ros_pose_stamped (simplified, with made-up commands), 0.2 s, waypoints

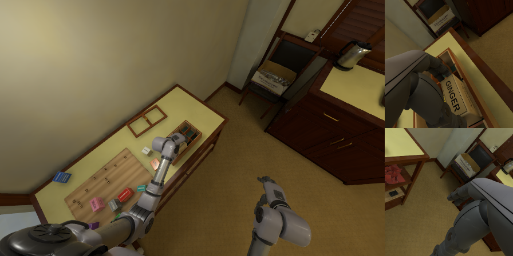R 350 -270 1103, 0 0 -100, 100 0 0, 96, tips 15 -12 123, 26 105 124, 5 106 125, -16 106 122, -40 102 103. L 479 194 973, 0 -1 -100, -92 38 -1, 75, tips 15 0 124, 24 -90 125, 5 -90 125, -12 -43 56, -28 -40 51. Base. Camera 221 22 1783, 44 16 -88, 34 -94 0
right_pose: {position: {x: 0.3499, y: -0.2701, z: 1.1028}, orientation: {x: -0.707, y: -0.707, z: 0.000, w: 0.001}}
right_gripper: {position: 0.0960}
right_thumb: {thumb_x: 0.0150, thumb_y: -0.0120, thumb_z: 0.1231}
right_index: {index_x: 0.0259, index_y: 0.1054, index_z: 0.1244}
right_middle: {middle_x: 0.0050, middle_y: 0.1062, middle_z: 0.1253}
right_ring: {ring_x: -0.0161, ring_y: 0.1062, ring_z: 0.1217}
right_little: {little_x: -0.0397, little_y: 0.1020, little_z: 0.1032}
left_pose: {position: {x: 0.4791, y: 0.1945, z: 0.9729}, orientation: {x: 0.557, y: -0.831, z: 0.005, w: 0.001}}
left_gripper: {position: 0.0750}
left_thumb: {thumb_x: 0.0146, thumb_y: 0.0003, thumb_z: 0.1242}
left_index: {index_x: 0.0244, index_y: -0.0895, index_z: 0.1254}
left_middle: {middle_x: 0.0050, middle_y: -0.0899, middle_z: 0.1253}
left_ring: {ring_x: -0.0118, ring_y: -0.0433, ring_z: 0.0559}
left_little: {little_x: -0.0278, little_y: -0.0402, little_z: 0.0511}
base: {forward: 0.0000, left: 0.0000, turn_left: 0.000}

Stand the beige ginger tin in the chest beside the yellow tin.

right_pose: {position: {x: 0.3500, y: -0.2700, z: 1.1028}, orientation: {x: -0.708, y: -0.706, z: 0.001, w: 0.000}}
right_thumb: {thumb_x: 0.0150, thumb_y: -0.0119, thumb_z: 0.1231}
left_pose: {position: {x: 0.4791, y: 0.1945, z: 0.9659}, orientation: {x: 0.557, y: -0.830, z: 0.005, w: 0.001}}
left_gripper: {position: 0.0603}
left_thumb: {thumb_x: 0.0160, thumb_y: -0.0171, thumb_z: 0.1248}
left_index: {index_x: 0.0235, index_y: -0.0806, index_z: 0.1253}
left_middle: {middle_x: 0.0050, middle_y: -0.0817, middle_z: 0.1245}
left_ring: {ring_x: -0.0117, ring_y: -0.0434, ring_z: 0.0559}
left_little: {little_x: -0.0276, little_y: -0.0403, little_z: 0.0511}
base: {forward: -0.0001, left: -0.0002, turn_left: 0.000}
